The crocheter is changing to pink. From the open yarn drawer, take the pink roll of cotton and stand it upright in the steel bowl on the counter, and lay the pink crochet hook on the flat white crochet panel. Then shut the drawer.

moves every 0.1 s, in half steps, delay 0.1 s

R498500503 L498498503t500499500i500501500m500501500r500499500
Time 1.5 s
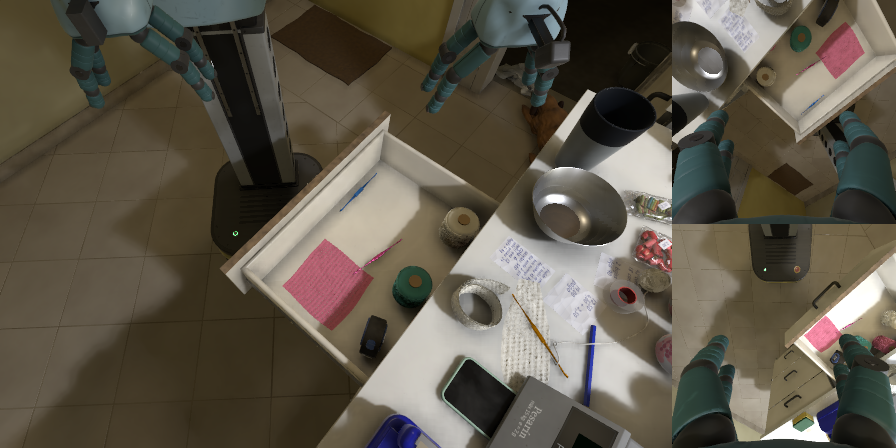C563 R444578340500600500600500506112t519434631i519566631m481566631r481434631e369536341 L547584341500600500400500494112t519566631i519434631m481434631r481566631e556533417

R502514501500504500500 L497506500497496498500t500488500i500512500m500512500r500488500
R507536498500512500500 L494520498492490497500
R516568492500524500500 L491542493483478492500t500489500i500511500m500511500r500489500
R521596489500532500500 L489564489476468489500t500496500i500504500m500504500r500497500
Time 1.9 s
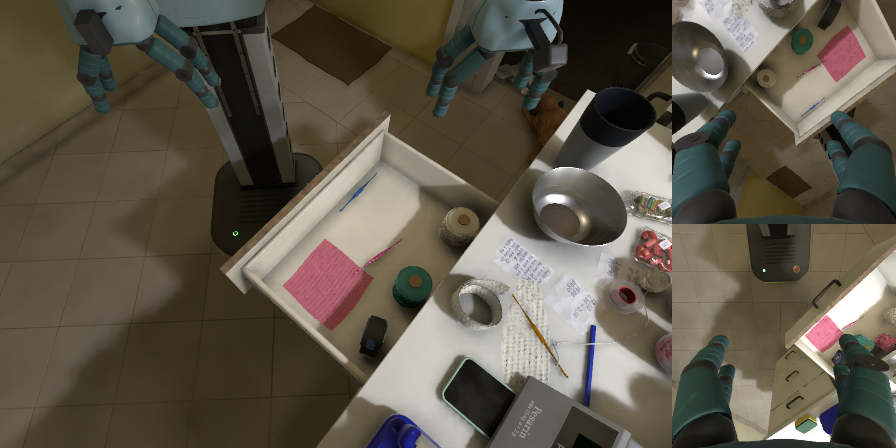C563 R445582339500600500600500502112t519434631i519566631m481566631r481434631e369537341 L547586340501600498400501490095t519555631i519444631m481444631r481556631e556533417

R528616486498538499500 L487584485468458485500t500492501i500512502m500512502r500488502
R529624485498540499500e528546486 L485598481464452485500t500496500i500504500m500504500r500496500
R531626486498542499500e531546489 L482606478459448484500
R529626485500542497500e537546491 L480608480458446483500
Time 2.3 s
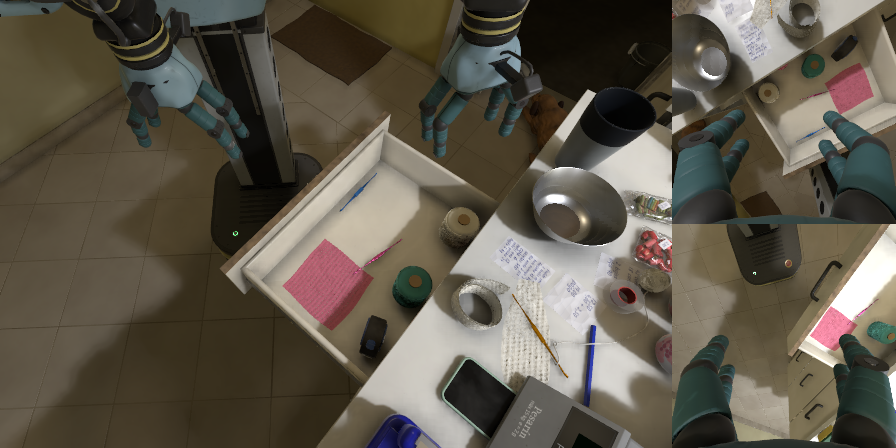C563 R450601336499600500598501480112t519434631i519566631m481566631r481434631e373544338 L545601337513598482406506465081t519549632i519451632m481451632r481549632e556534420

R529628485500542497500e539554492 L479610478458446483500t500489500i500517500m500517500r500484500
R531626486500542497500 L477610477458448483500t500499500i500501500m500501500r500499500
R531626486498542499500 L477612474458448483500t500492500i500513500m500513500r500487500
R531626486498542499500 L481610475456446481500t500506499i500492499m500492499r500507499
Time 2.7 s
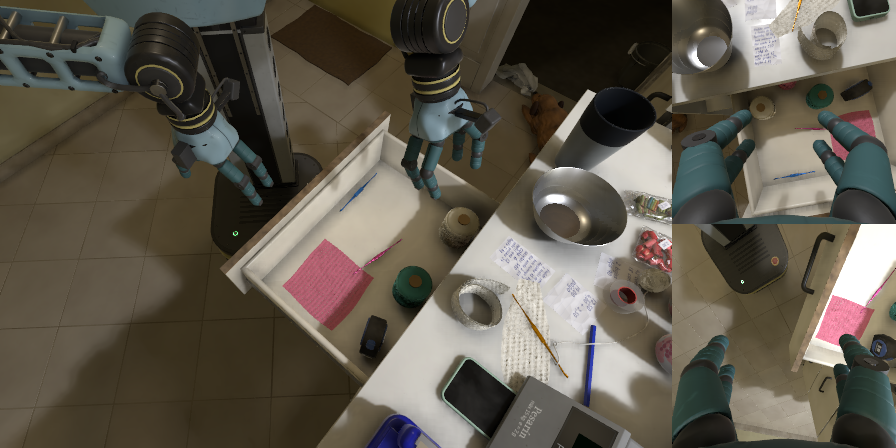C563 R456623334500600501590501457112t519434631i519566631m481566631r481434631e380553337 L543619332531589467422504437070t519544632i519458632m481458632r481543632e559539414

R527608488498536499500 L485594481461450485500e500742490
R516580492498526499500 L490570490469460488500
R508552496498516499500 L489550494479472491500
R504540498498512499500 L488540496485478491500e476582489
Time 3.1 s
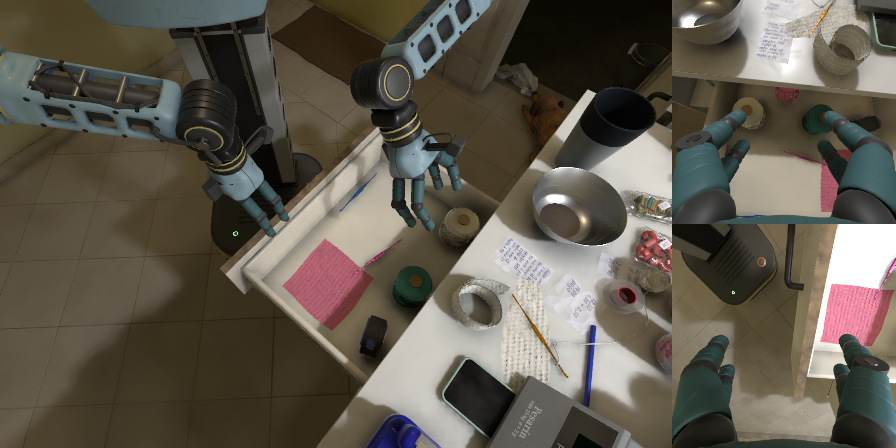C563 R460640331499600501580501440112t519434631i519566631m481566631r481434631e387563337 L541635328547578460441494419080t519549631i519452631m481452631r481548631e561574410

R505536496498510499500 L486538492486482492500e484544472
R508534496498510499500 L487538490486482492500e496500449
R507534498498508499500 L490538490486482495500e501472433
R502536501 L495538494486482495500e502456423
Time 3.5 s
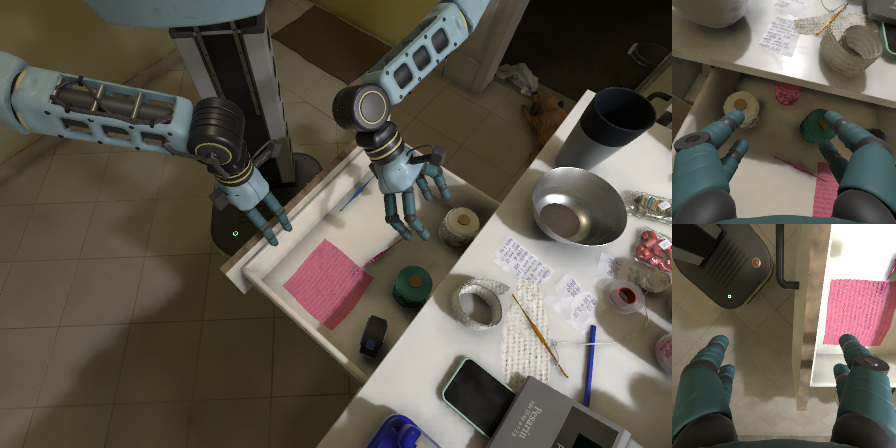C563 R462647331500600500576500435112t519434631i519566631m481566631r481434631e389567338 L539641327555573459450489414082t519549631i519451631m481451631r481549631e558584406

R499536502 L498536496486482495500e494456419
R499536502 L498534496488482493500e489466423
R498538503 L498534496488482493500e483482431
R494542505 L496532495489482494500e478498440
